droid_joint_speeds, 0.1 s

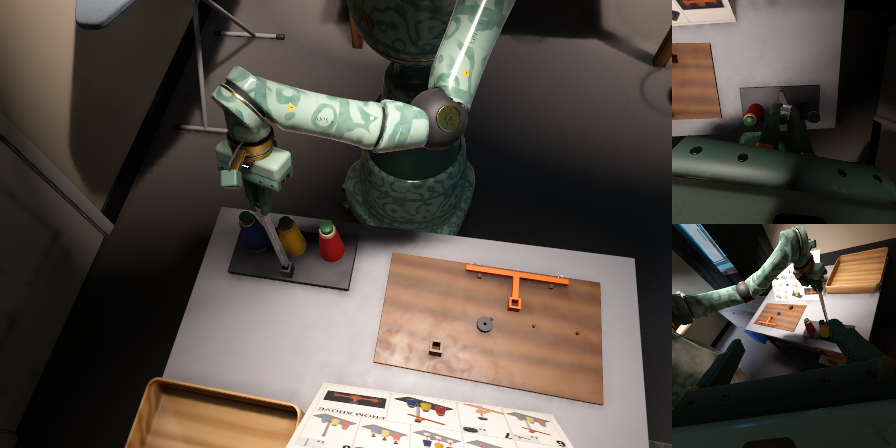R joints 60 47 -37 119 -92 74 -30, 401 -73 516, 7 91 -40, 96 -18 -23, 110. L joints 55 29 -39 86 89 -135 -70, 558 275 288, 22 14 -97, 50 -86 -1, 11. Torso joints 464. Base. Camera 639 762 1020, -19 -45 -87, -83 55 -10

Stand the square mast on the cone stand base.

[0.00, 0.00, 0.00, 0.00, 0.00, 0.00, 0.00, 0.00, 0.09, -0.05, -0.10, -0.15, 0.06, -0.14, 0.69, 1.00, 0.000, 0.000, 0.000, 0.00]
